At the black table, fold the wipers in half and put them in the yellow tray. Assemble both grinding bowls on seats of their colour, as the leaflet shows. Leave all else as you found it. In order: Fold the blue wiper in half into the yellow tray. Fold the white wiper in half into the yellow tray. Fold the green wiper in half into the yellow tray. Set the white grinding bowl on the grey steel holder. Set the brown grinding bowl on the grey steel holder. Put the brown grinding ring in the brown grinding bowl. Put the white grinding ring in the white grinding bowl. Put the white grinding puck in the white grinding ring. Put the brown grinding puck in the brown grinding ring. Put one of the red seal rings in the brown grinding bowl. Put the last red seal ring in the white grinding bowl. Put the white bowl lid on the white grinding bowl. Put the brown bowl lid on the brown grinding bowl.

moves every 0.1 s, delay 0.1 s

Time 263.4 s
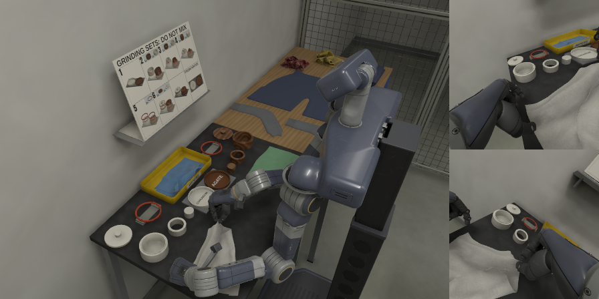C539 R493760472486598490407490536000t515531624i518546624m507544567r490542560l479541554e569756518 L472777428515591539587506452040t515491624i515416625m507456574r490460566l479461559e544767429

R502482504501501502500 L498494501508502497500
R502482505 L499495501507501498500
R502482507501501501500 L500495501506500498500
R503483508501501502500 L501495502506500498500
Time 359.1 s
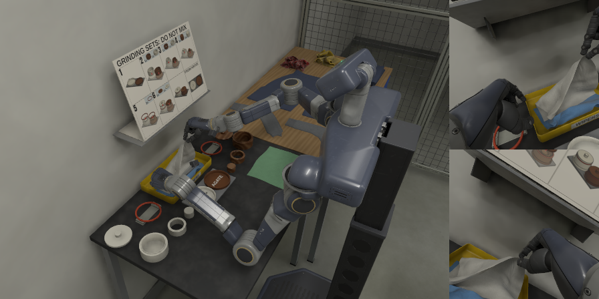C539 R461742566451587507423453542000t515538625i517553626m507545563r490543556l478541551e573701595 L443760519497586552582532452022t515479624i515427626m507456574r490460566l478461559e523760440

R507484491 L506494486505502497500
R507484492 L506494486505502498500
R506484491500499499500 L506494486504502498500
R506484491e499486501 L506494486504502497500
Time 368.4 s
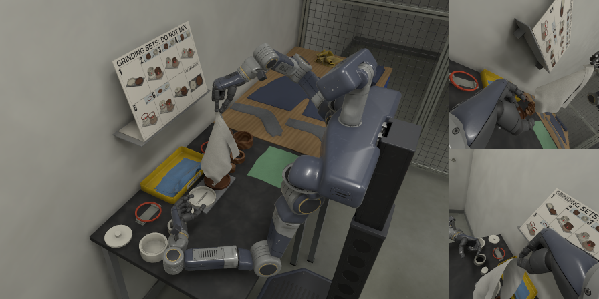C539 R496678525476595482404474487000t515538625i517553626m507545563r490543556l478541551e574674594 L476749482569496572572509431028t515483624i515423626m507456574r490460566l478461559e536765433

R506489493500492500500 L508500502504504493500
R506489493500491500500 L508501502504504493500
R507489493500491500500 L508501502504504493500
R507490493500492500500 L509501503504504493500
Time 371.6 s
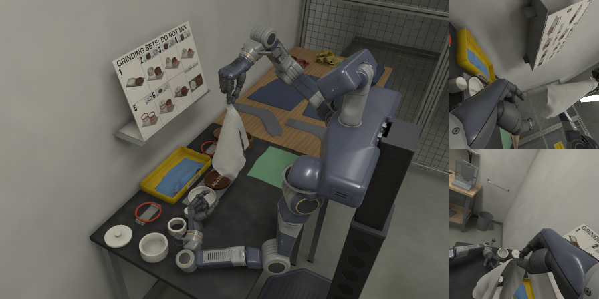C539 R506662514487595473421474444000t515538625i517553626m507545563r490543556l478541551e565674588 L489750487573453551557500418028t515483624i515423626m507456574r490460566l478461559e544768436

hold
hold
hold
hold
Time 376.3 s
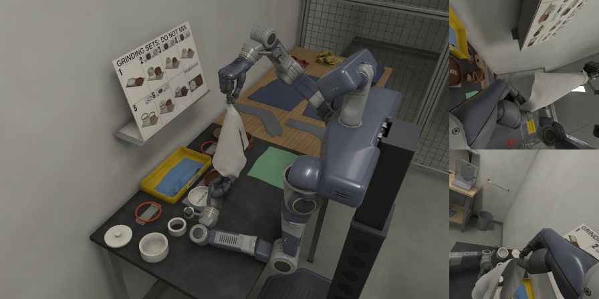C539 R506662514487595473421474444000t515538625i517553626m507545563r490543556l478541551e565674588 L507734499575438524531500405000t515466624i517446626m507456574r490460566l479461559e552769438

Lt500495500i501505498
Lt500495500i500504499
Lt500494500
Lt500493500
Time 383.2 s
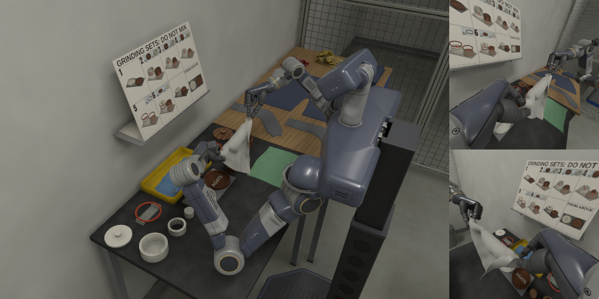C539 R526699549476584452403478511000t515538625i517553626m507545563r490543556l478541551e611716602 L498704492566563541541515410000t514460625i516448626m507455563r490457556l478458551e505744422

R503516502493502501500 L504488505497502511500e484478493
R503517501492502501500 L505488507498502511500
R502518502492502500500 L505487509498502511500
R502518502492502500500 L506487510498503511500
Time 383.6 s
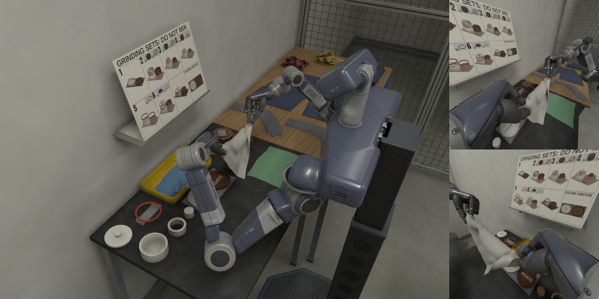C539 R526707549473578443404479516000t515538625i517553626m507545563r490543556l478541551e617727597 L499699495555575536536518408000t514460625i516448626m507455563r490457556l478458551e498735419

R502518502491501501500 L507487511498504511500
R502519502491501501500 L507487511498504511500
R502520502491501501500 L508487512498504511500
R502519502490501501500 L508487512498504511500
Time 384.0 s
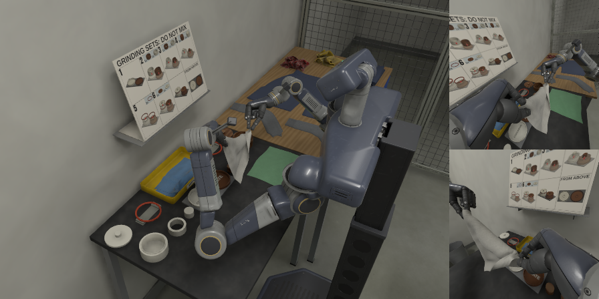C539 R526715550471569433404480521000t515538625i517553626m507545563r490543556l478541551e621739588 L501694499544585530527520406000t514460625i516448626m507455563r490457556l478458551e491726422

R502517501491501501500 L507488511499503510500
R501515500493501501500 L506490510499503508500
R501512500494500500500e505512485 L505493507499503506500
R501508499496500500500e504507490 L504495504499502505500
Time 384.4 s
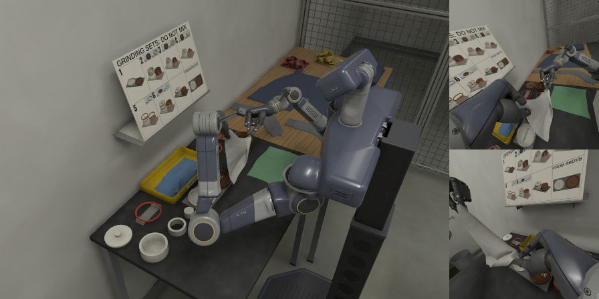C539 R527722551469559425405482525000t515538625i517553626m507545563r490543556l478541551e624750577 L503689504533591526519521404000t514460625i516448626m507455563r490457556l478458551e487716427

R501504499e501504495 L503497502
R501501499500500500500e500501499
Re500499501
hold
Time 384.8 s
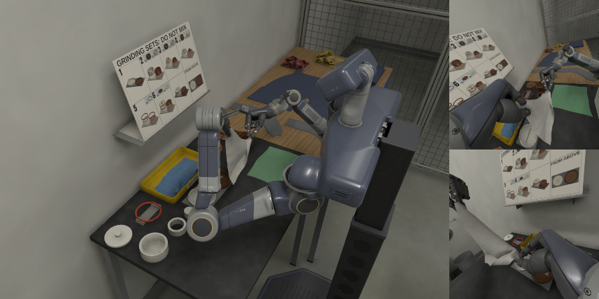C539 R527724550469557424405482525000t515538625i517553626m507545563r490543556l478541551e625752574 L504689505530592525517521404000t514460625i516448626m507455563r490457556l478458551e485714428

hold
R500503499498500501500 L501498500500501501500
R500506499496499501500t501506497i501495498m500499502r500499502l500499501 L503497502501502502500
R500510498495498500500t500492499i499510500m500499506r500499503l501498505 L504496504501502503500
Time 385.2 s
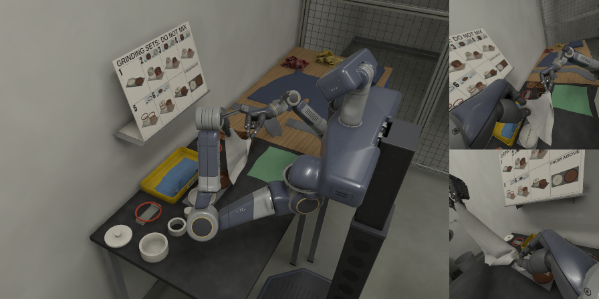C539 R526725550469555422405482525000t515538625i517553626m507545563r490543556l478541551e625753572 L504688506530592525516521404000t514460625i516448626m507455563r490457556l478458551e485713428

R499513498494498500500t500482499i498522500m500499510r500498508 L505495505500503504500
R499512499493498501500t500481500i498522500m500500509r500499505 L505494506500505504500
R500511500492498501500m500499504l500500502 L505494506501505504500
R502510501492497501500m500500502r500500502l500500502 L505495505502506504500
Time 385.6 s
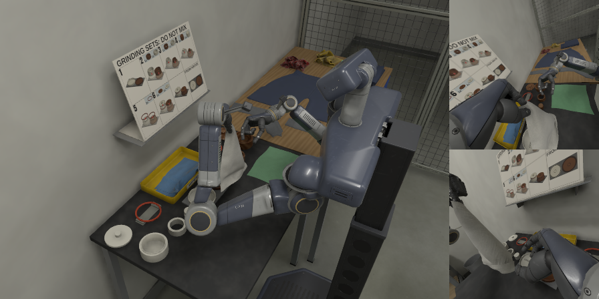C539 R526730550471547416404484524023t515521624i515573626m507544573r490540563l479539556e625757566 L505686508526594524509522403000t514460625i516448626m507455563r490457556l478458551e484711431

R503507503493497501500 L505495505501507504500
R503506506493498501500r500500502l500500502 L505494505501507504500
R504506508493498501500r500500502 L505494505501507504500
R505506509493498500500 L505494505501508504500
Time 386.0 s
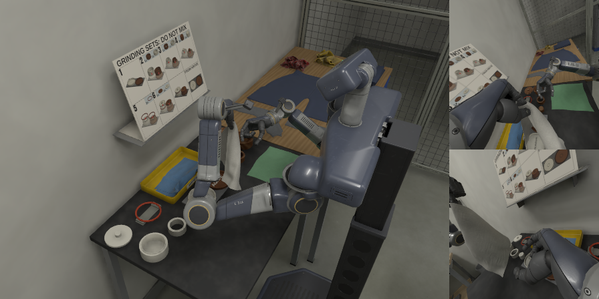C539 R527733552474536410404485522027t515518624i515576626m507543574r490540565l478539558e624760561 L507684511523595523498524403000t514460625i516448626m507455563r490457556l478458551e484708435

R506506510493498500500l501500501 L504495505501509505500
R506505511493498500500 L504495505501509505500
R506505512493498500500e502498504 L505495505500509504500
R506505511493498500500 L505495504500509504500
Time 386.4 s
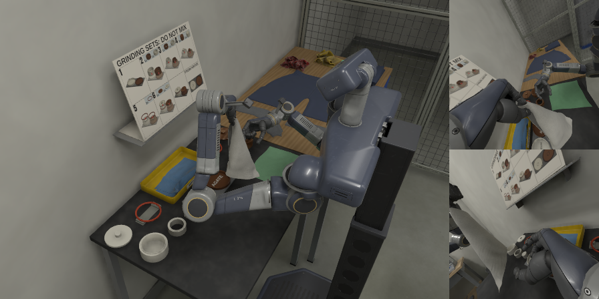C539 R529735557477526406403488521027t515518624i515576626m507544575r490540566l479539559e624761560 L508682513519596521483524405000t514460625i516448626m507455563r490457556l478458551e483706439

R506504511493498500500 L504496504501509504500
R506504510494498501500 L504495504501510504500e499493506
R506504509494498501500 L504495504501510503500e500493509
R505504508493498500500 L504496504501509503500e500494508
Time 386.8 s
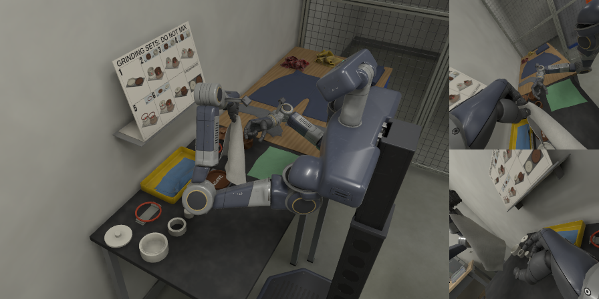C539 R531737562479516403402489519027t515518624i515576626m507544575r490540566l479539559e624760561 L509680516516597519468524408000t514460625i516448626m507455563r490457556l478458551e483702443

R504505506493498500500 L504497504501509503500e500491505
R502506504493498500500 L504497504501509503500e499490500
R502505502493498500500 L504497504501509503500e500490504
R501505501493498500500e498503499 L503497503501509502500e500495508
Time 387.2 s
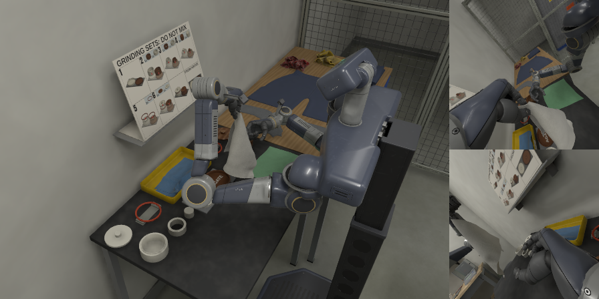C539 R533739564482505402402491517027t515518624i515576626m507544575r490540566l479539559e624760561 L511679518514597518454523414000t514460625i517448626m507455563r490457556l478458551e482699445

R501506499493498500500e498504499 L504497504501509502500
R500506499492498500500 L504498504501509502500
R500505499493499500500 L504497504501509502500
R501506499493499500500 L504498504501509502500
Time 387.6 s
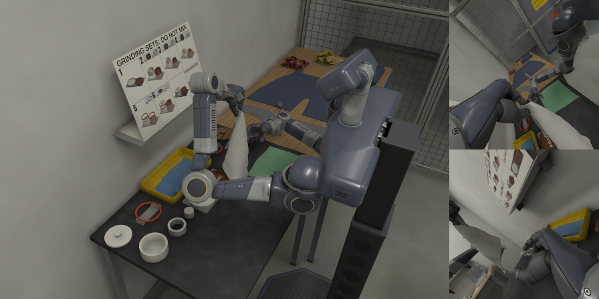C539 R533741565485494401401493515027t515518624i515576626m507544575r490540566l479539559e623761560 L512678520514597518442522422000t514460625i517448626m507455563r490457556l478458551e483697449

R501506499493498500500 L503498504501509501500e501494506
R500506499493498500500 L503497503501510501500e499489500
R500506499493498500500 L503498503501509501500
R500506498492498500500 L503498504501509501500
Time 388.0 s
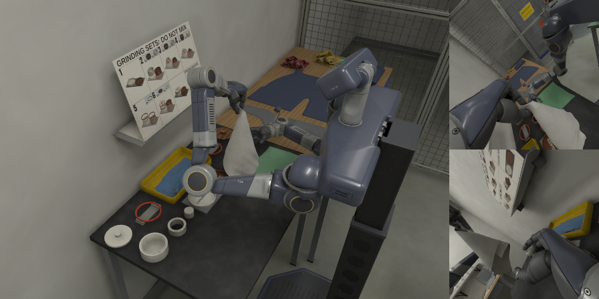C539 R533744565487483402401495514027t515518624i515576626m507544575r490540566l479539559e621761558 L513677522514598517431522431000t514460625i517448626m507455563r490457556l478458551e483694451

R501506499492498499500 L504498504501510501500
R501507499493498499500 L504498504501510501500e501491504
R500506498493499500500e498501499 L504498504501509501500e501488501
R500506498492499500500 L503499503501509501500e502493506
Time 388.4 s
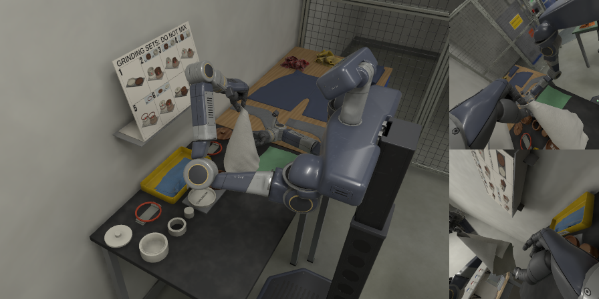C539 R533746565490471405401497511027t515518624i515576626m507544575r490540566l479539559e620762557 L514676525515598516421522443000t513460625i517448626m507455563r490457556l478458551e484691455

R501506499492498499500 L503499502501509500500
R501505498494498499500 L503498503501508500500e502494507
R500505498494499499500 L503499503501508500500
R500503498496499500500 L502499501501506500500e501493502
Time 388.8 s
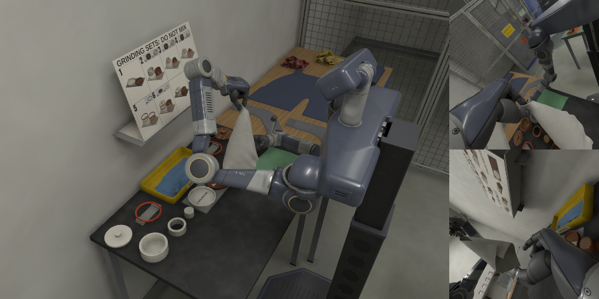C539 R533749565492461408400499509027t515518624i515576626m507544575r490540566l479539559e619763556 L515676526517597515414522454000t513460625i517448626m507455563r490457556l478458551e485688458

R501502499497499500500 L502500500500504500500
hold
hold
hold
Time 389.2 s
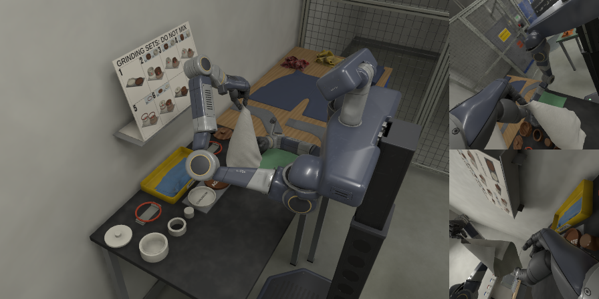C539 R533750565493457410400500508027t515518624i515576626m507544575r490540566l479539559e619763555 L516676527518597514412522459000t513460625i517448626m507455563r490457556l478458551e485686459

hold
hold
R500500498 L500500498
hold
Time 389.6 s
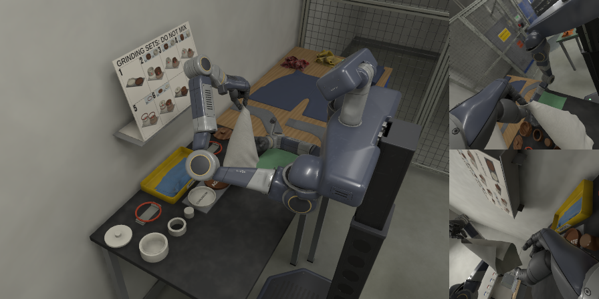C539 R533750565493457410400500508027t515518624i515576626m507544575r490540566l479539559e619763555 L516676527518597514412522458000t513460625i517448626m507455563r490457556l478458551e485686459

hold
hold
hold
hold
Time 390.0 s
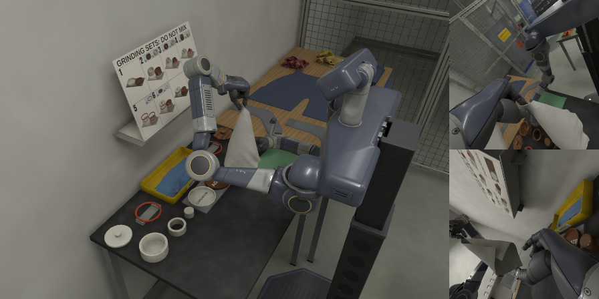C539 R533750564493457410400500508027t515518624i515576626m507544575r490540566l479539559e619763555 L516676527518597514412522458000t513460625i517448626m507455563r490457556l478458551e485686459

hold
hold
hold
hold
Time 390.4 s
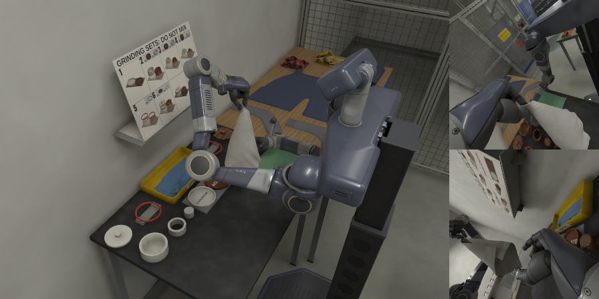C539 R533750564492457410400500508027t515518624i515576626m507544575r490540566l479539559e619763555 L516676527518597514412522458000t513460625i517448626m507455563r490457556l478458551e485686459

hold
hold
hold
hold
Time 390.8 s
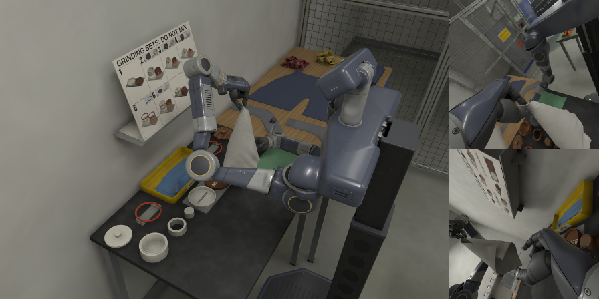C539 R533750564493457410400500508027t515518624i515576626m507544575r490540566l479539559e619763555 L516676527518597514412522458000t513460625i517448626m507455563r490457556l478458551e485686459

hold
hold
hold
hold
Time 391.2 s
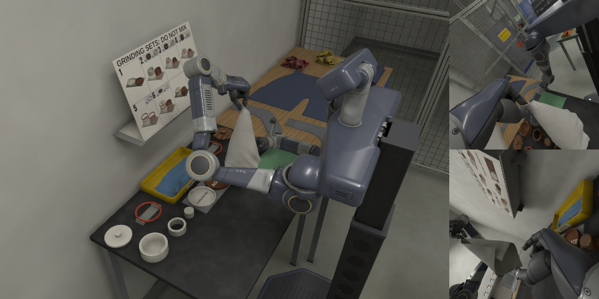C539 R533750564493457410400500508027t515518624i515576626m507544575r490540566l479539559e619763555 L516676527518597514412522458000t513460625i517448626m507455563r490457556l478458551e485686459

hold
hold
hold
hold
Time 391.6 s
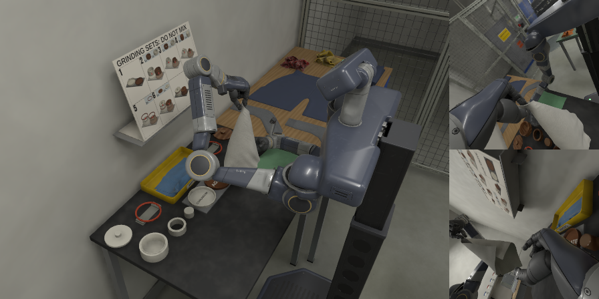C539 R533750564493457410400500508027t515518624i515576626m507544575r490540566l479539559e619763555 L516676527518597514412522458000t513460625i517448626m507455563r490457556l478458551e485686459

hold
R501497498
R502495498500499500500 L502499498
R502494498499498500500 L503498497
R502492497498497500500 L504498497
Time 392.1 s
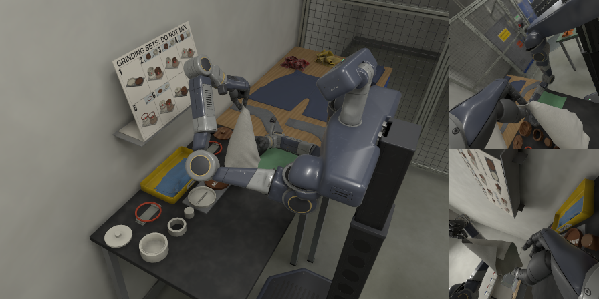C539 R533749564493457410400500507027t515518624i515576626m507544575r490540566l479539559e619763555 L516676527518597514412522458000t513460625i517448626m507455563r490457556l478458551e485686459

R502491496498496500500 L504498497
R502490497499496500500 L504498497
R502490497499496500500 L504497497
R502491497498496500500 L504497497
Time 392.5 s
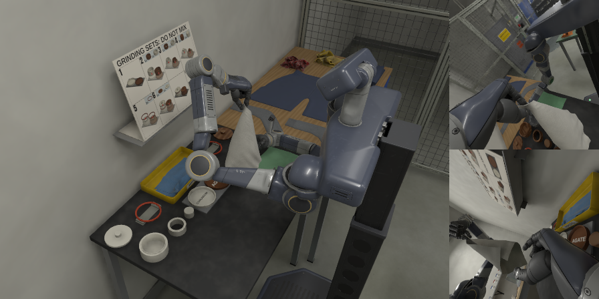C539 R534745563498455411400500502027t515518624i515576626m507544575r490540566l479539559e619763556 L517675526518597514412522458000t513460625i517448626m507455563r490457556l478458551e485686459

R502491497498496500500 L504498497
R501490497498496500500 L504498497
R500490497498496500500 L504498496
R500491497497495500500 L505498496e499497495
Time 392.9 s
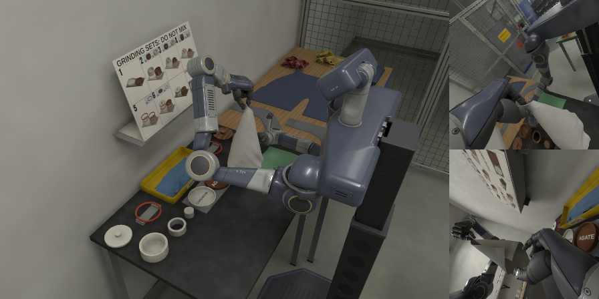C539 R534741562504452412400500495027t515518624i515576626m507544575r490540566l479539559e618762558 L519675525518597514412522458000t513460625i517448626m507455563r490457556l478458551e485686458

R500491497497495500500 L505498497e500498498
R499491497498495500500 L504497497
R499491497498495500500 L505497496
R499491497497495500500 L505497496
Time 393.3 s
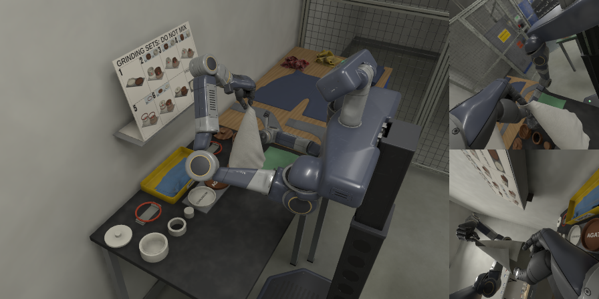C539 R534737562511449415401500487027t515518624i515576626m507544575r490540566l479539559e617762561 L521674524518597514412522458000t513460625i517448626m507455563r490457556l478458551e485685458

R499491496497494499500 L505498496
R498491495497494499500e496494509 L505498496
R498492496497495500500 L505498496
R499493496498495500500 L504498497
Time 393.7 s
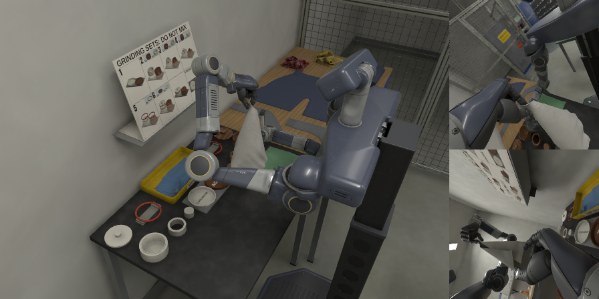C539 R533733560517445418402500479027t515518624i515576626m507544575r490540566l479539559e615760564 L522673523518597514412522458000t513460625i517448626m507455563r490457556l478458551e485685457

R500495496498496499500 L503499497
R500496498 L503499498
R500498498499499500500 L502499498
hold
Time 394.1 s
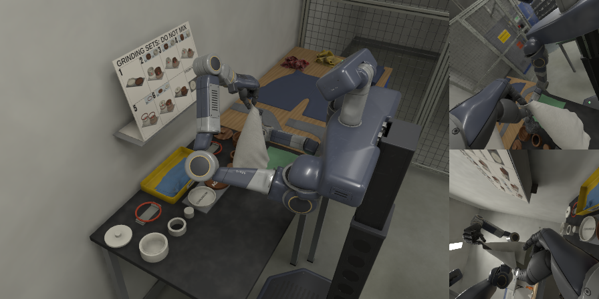C539 R533731560521443421403500474027t515518624i515576626m507544575r490540566l479539559e614760565 L523673523518597514412522458000t513460625i517448626m507455563r490457556l478458551e485685457

hold
hold
hold
hold
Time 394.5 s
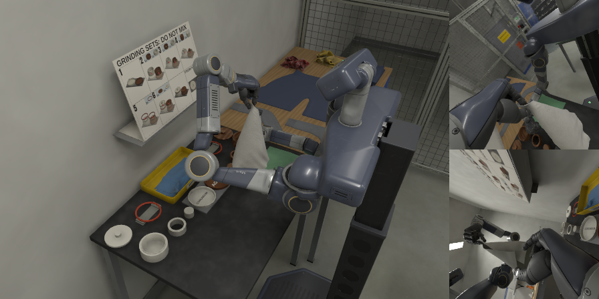C539 R533731560521442421403500474027t515518624i515576626m507544575r490540566l479539559e614760565 L523672522518597514412522458000t513460625i517448626m507455563r490457556l478458551e485685457

hold
hold
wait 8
L501499499502500501500
L501499498504499502500
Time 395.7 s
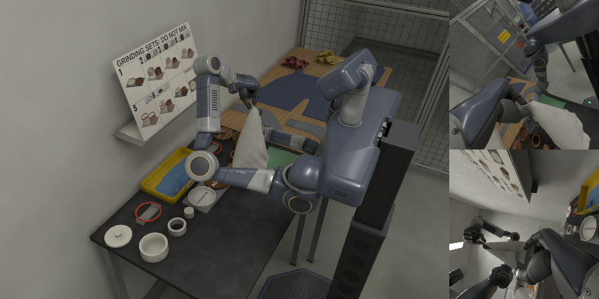C539 R533731560521442421403500474027t515518624i515576626m507543575r490540566l479539559e614760565 L523672522518597515412522459000t513460625i517448626m507455563r490457556l478458551e485685457

L502499497506498503500
L502499497507498503500
L501499497508498504500
L501499498509498505500
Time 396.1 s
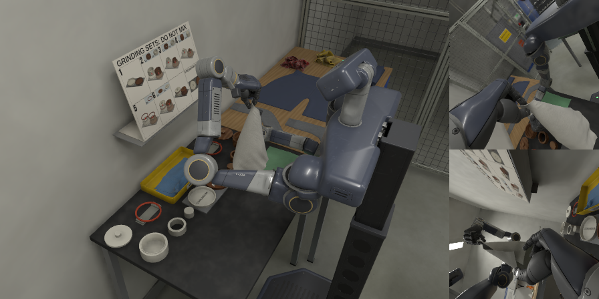C539 R533731560521442421403500474027t515518624i515576626m507544575r490540566l479539559e614760565 L524672522513596524412522458000t513460625i517448626m507455563r490457556l478458551e484686455

L502499498509498505500e498502490
L502499497509498505500
L502499497509498504500
L502499497509498504500
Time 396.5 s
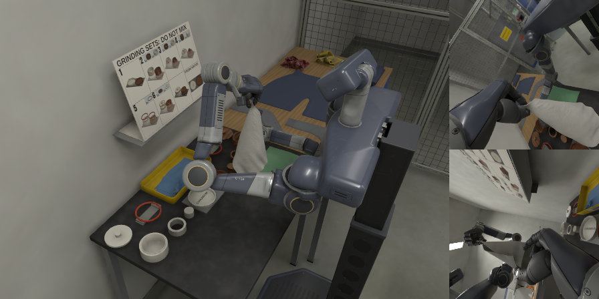C539 R533731560521442421403500474027t515518624i515576626m507544575r490540566l479539559e614760565 L524672522504593537412521458000t513460625i517448626m507455563r490457556l478458551e483688450

L501500497509498505500
L501500498509498505500
L502499498509498505500
L502499498509498505500
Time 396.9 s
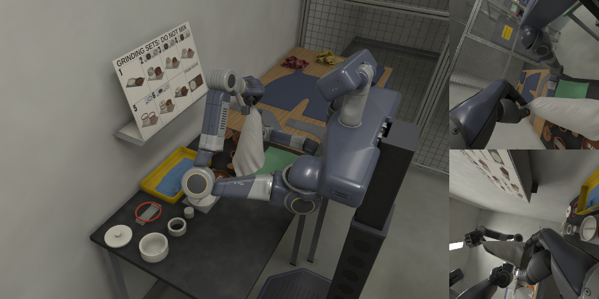C539 R533731560521442421403500474027t515518624i515576626m507543575r490540566l479539559e614760565 L524672522497587550411520458000t513460625i517448626m507455563r490457556l478458551e482691447

R501499499 L502500497508498505500
L502500497508498505500
Re499499501 L502500498509498505500e499508490
L502500498509498504500
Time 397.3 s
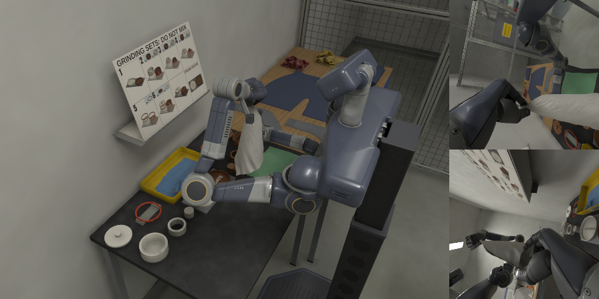C539 R533731560521442421403500474027t515518624i515576626m507544575r490540566l479539559e614760565 L524671522488579560411519458000t513460625i517448626m507455563r490457556l478458551e482694443

L501500498509498505500
L502500498509498505500
L502500498509498505500
L501500498509499505500
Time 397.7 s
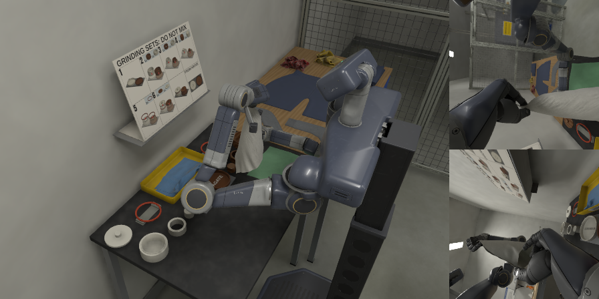C539 R533731560521442421403500474027t515518624i515576626m507544575r490540566l479539559e614760565 L524671522481569570411518458000t513460625i517448626m507455563r490457556l478458551e482698440

L502499498508499505500
L502500498508498505500
L502500498509498505500
L502500498509499505500
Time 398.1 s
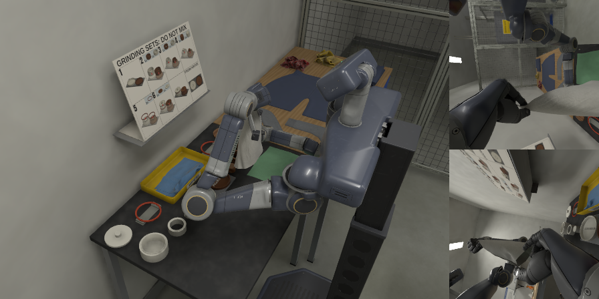C539 R533731560521442421403500474027t515518624i515576626m507544575r490540566l479539559e614760565 L524671522474557578411517458000t513460625i517448626m507455563r490457556l478458551e482703438

L502500499509499505500
L501501499509498505500
L501501498508498505500
L501500498506499505500
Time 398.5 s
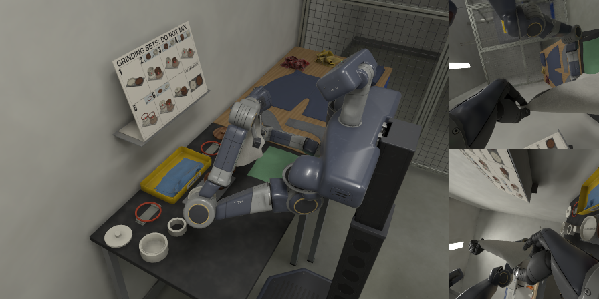C539 R533731560521442421403500474027t515518624i515576626m507544575r490540566l479539559e614760565 L524671522468544584411516458000t513460625i517448626m507455563r490457556l478458551e483709436

L501499499505499503500e502506495
L502499499504499502500
hold
hold
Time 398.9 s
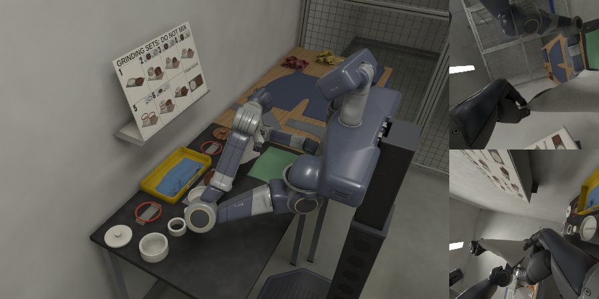C539 R533731560521442421403500474027t515518624i515576626m507544575r490540566l479539559e614760565 L524670522465537586411514458000t513460625i517448626m507455563r490457556l478458551e484712434

hold
hold
hold
hold
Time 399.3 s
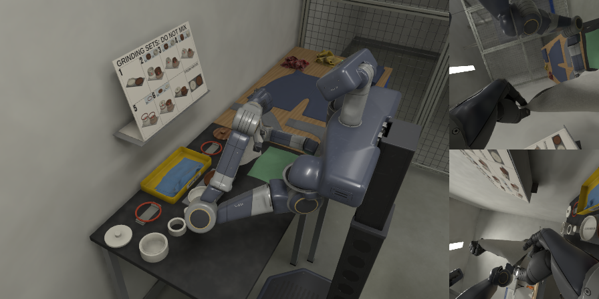C539 R533731560521442421403500474027t515518624i515576626m507544575r490540566l479539559e614760565 L524670522465537586411514458000t513460625i517448626m507455563r490457556l478458551e484712434

hold
hold
hold
hold
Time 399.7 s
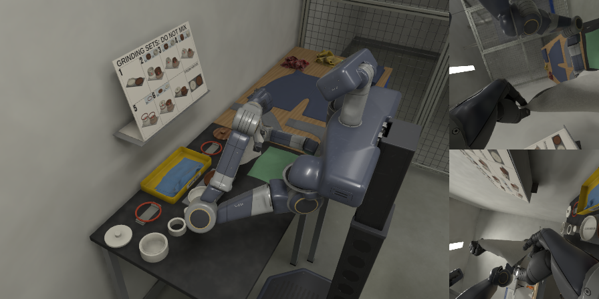C539 R533731560521442421403500474027t515518624i515576626m507544575r490540566l479539559e614760565 L524670522465537586411514458000t513460625i517448626m507455563r490457556l478458551e484712434

hold
hold
hold
hold
